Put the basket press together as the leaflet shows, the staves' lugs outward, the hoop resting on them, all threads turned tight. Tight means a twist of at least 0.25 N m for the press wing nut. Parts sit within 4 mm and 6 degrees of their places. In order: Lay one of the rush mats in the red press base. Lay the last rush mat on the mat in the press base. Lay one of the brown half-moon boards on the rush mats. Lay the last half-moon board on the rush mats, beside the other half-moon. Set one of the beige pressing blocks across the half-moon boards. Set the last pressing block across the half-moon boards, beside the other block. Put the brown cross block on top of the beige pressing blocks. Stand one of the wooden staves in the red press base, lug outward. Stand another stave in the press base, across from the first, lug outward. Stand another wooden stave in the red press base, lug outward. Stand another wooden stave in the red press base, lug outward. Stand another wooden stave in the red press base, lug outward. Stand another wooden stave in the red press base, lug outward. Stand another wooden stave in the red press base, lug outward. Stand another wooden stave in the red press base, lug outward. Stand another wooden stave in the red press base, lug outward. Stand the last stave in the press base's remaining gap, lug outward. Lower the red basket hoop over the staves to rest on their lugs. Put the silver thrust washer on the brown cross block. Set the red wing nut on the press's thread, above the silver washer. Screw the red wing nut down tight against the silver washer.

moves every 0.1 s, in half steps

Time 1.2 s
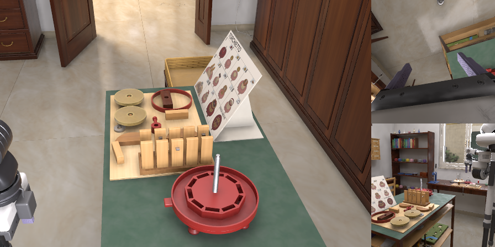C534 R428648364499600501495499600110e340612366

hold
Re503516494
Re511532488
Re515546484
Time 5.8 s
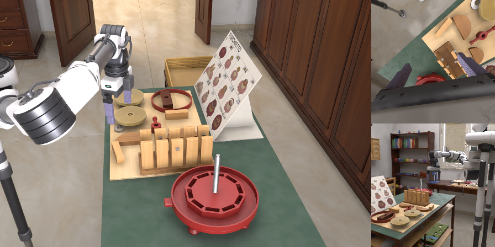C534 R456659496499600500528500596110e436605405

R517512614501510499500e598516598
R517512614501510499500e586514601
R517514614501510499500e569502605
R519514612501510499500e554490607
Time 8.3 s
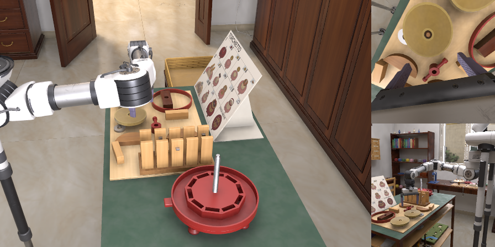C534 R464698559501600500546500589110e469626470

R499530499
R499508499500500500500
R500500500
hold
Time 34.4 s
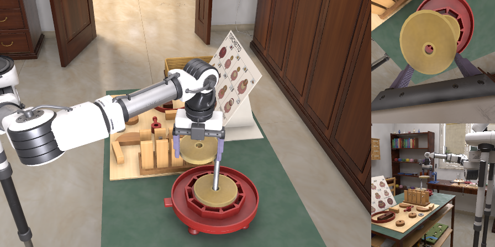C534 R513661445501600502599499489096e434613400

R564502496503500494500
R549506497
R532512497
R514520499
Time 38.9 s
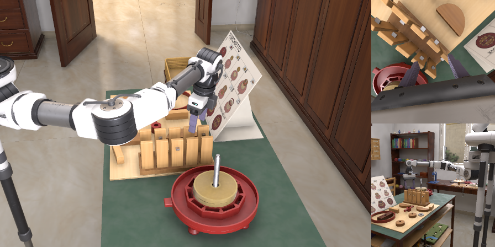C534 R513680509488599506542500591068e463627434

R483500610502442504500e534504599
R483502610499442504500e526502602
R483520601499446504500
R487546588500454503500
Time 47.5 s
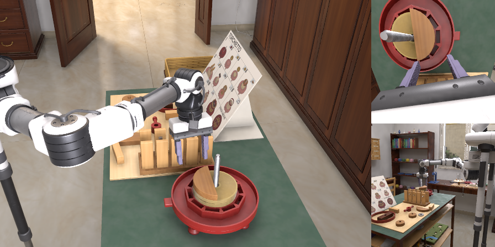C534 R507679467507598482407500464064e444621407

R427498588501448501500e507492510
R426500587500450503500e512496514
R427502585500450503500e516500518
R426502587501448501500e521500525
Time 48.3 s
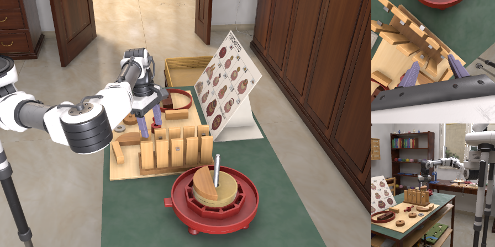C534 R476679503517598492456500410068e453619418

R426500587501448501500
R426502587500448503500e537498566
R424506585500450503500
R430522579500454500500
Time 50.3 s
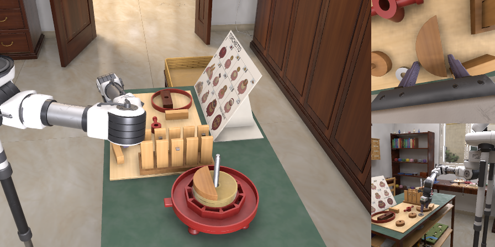C534 R451713533518598502515499401068e467637446

R500500500
R500500500501500499460
R500500500501500499460
R500500500500500500460
hold
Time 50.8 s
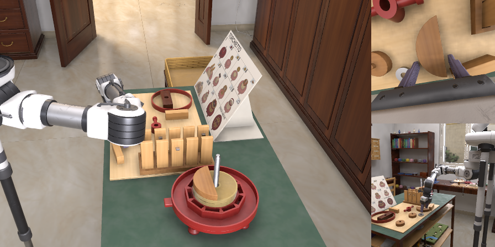C534 R451713533518598502515500401068e467637446

hold
hold
hold
R500500500500500500460
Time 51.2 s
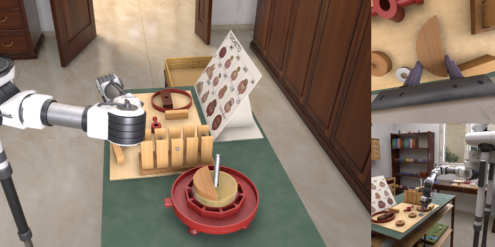C534 R451713533518598502515499401052e467637446

R500500500500500500460
R500500500500500500490
R500500500500500500490
R500500500500500500490
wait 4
R500476500
R501446499
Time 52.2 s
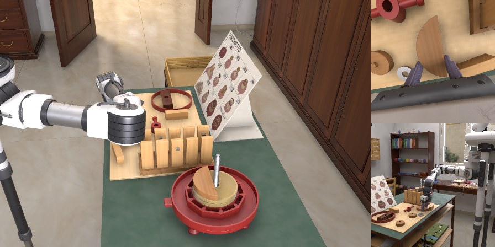C534 R451710533518598503516500401051e467637446

R501414499e495446493
R503396497500502500500e493436490
R515388489500508500500
R530394476500516500500
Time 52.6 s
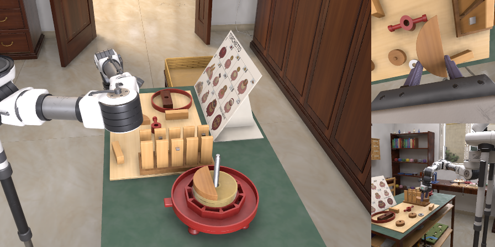C534 R453688531518598502512500401051e466625443

R551412457500526500500
R570430442500536500500
R581448433500542500500e466470436
R585458429499546499500
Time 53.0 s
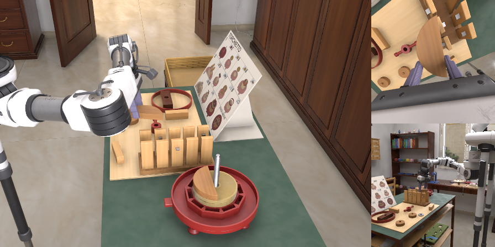C534 R468674519518598498485500401051e460618430

R587464426499546499500
R587464426499546499500
R587464426500546500500
R586462427500546500500e476480473
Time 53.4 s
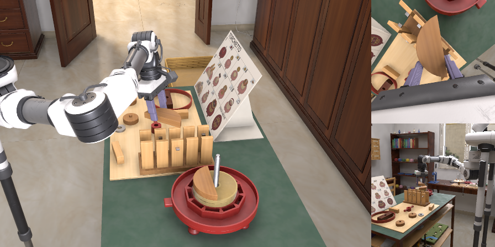C534 R486667503515598492453500412051e454615421

R586462427499546499500e479478478
R586462424499546499500e485480489
R586464424499546499500e490484493
R585464426499546499500e494484500
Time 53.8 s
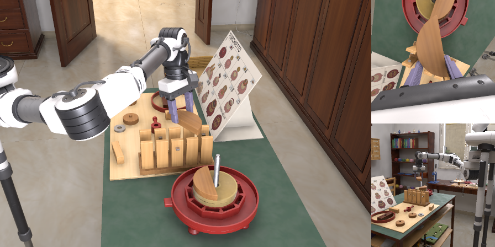C534 R501660489512598487430500429051e450612418

R586462427499546499500e500482508
R586462427499546499500e505484515
R586462427499546499500e509486522
R585468429499546499500e514490529
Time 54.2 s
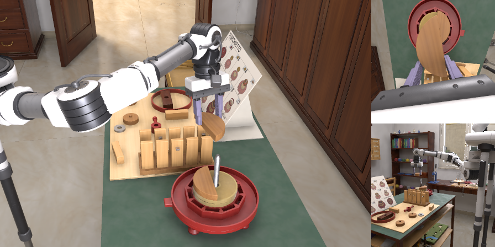C534 R521651472506598483408499460051e451609421

R582494431500544497500e520504529
R574530437500540497500e524520524
R551572457499526499500e519538509
R525602479499512499500e511546494
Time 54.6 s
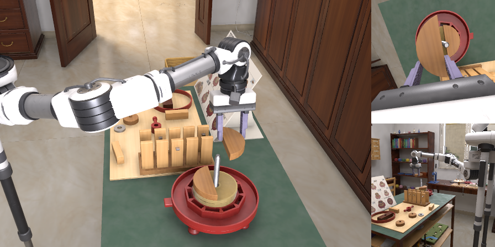C534 R534660461502598482401499484051e455612425

R508618497499504499500
R501614501
R499592501
R500566500e503532494
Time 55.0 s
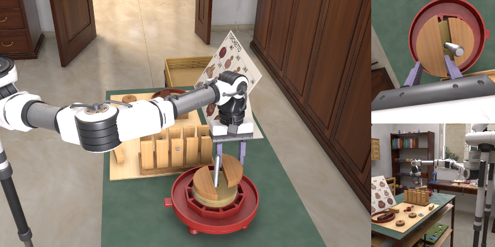C534 R535682461502598482401499485051e457624423

R500534500e500512497
hold
hold
hold
R491508498497498500500
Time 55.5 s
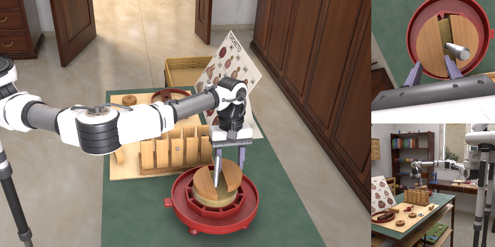C534 R535684461503598482401500485051e457625422

R484516496494498500500
R486522498
R493524502497500500500
R499522501
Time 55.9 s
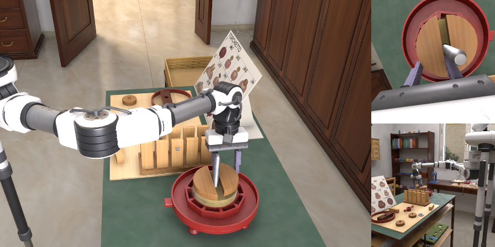C534 R532688460503598479401499484051e456627421

R500516500
R500508500
hold
hold
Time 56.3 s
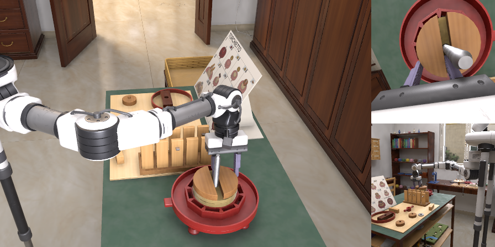C534 R532691460503598479401499484051e456628421

R500502500500500500513
hold
hold
hold
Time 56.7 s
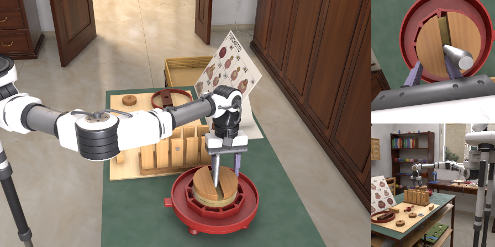C534 R532691460503598479401499484056e456628421

hold
hold
R500488500
R500468500
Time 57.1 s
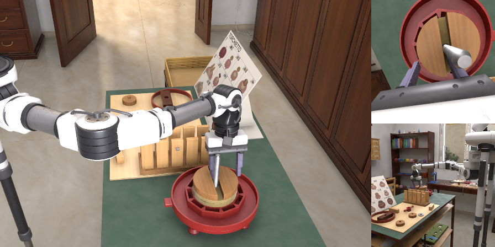C534 R532689460503598479401499484064e456628421

R496452513e499474504
R487446537503500500500e502466513
R479456567504500501540
R473476592504502501540
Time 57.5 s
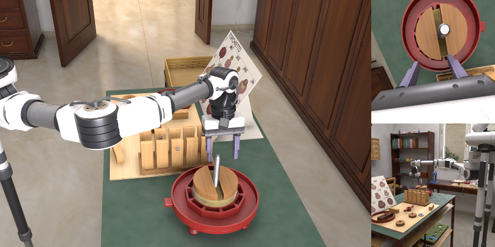C534 R529680470502598481401499484065e457622423

R468494606504502501540e520496537
R465502609507500501533e521500539
R465502609507500501500e520504540
R465502609507502501500e522506547
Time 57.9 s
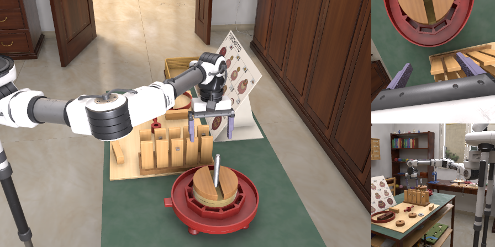C534 R522679493502599485401500485105e461622431

R466504610507500501500e522504553
R466502610507500501500
R465502609507500501500
R465502609507500501500e520506564
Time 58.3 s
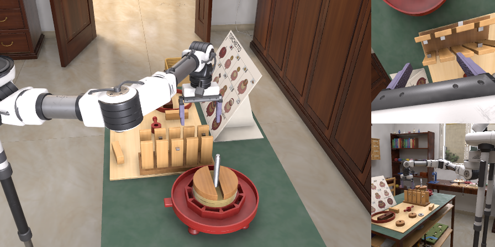C534 R515680516501599489401500485105e466624443

R466502608e515502566
R466502608506502500500e516506572
R466502610507502501500e512506573
R466502610507500501500e509508576
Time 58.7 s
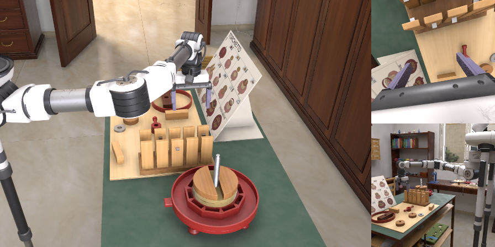C534 R507680539501600493401500486105e469625458

R465502609507500501500e506508579
R465504609507500501500e502506581
R468512606507500501500e498510579
R469530602506500500500e495522577
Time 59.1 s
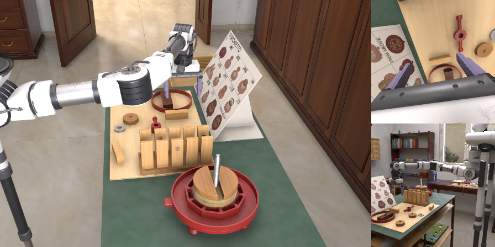C534 R500682561500600497401499486105e469626475

R474554585506500500500e494530563
R481580559
R491586530
R496572513
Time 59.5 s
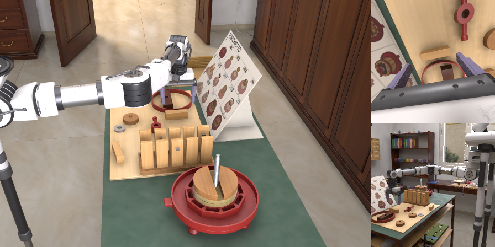C534 R497698572500600499401499486105e468635486

R500544503
R500520500
hold
R500500500
hold
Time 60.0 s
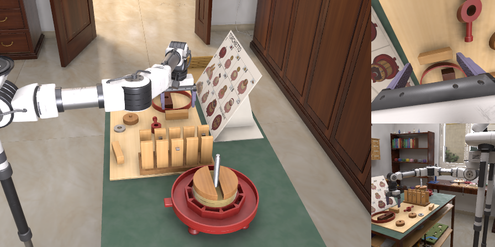C534 R497702572500600499401500486105e468638486

R497506500
R493516502
R493526502e500508503
R494532503e499508501
